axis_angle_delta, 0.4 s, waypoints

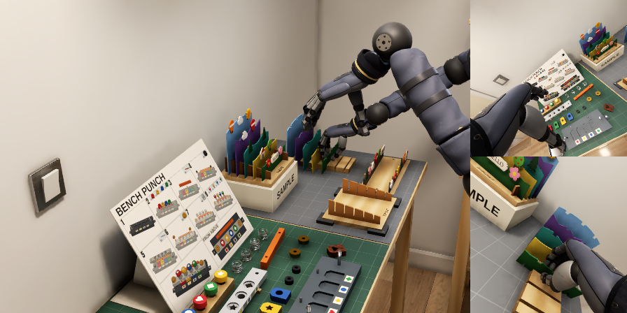R 626 -176 45, 25 1 -97, 97 6 25, 12, tips 15 33 124, 21 61 125, 4 59 125, -12 61 121, -27 63 109. L 402 459 432, 0 0 -100, -100 0 0, 96, tips 15 12 123, 21 -106 124, 4 -106 125, -13 -107 122, -28 -104 102. Base. Camera 50 1599 929, 42 -80 -43, -89 -45 -4

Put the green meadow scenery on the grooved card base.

right position: 0.1 0.0 -0.2; rotation: 0.13 0.99 -0.09 0.4; gripper: 0.1; thumb: 0.0 0.6 0.0; index: 0.0 -0.8 0.0; middle: 0.0 -0.6 0.1; ring: 0.0 -0.6 0.0; little: 0.0 -0.8 0.0
left position: 0.2 0.0 -0.1; rotation: 0.06 1.00 -0.08 0.1
base: 0.0 0.0 0.0
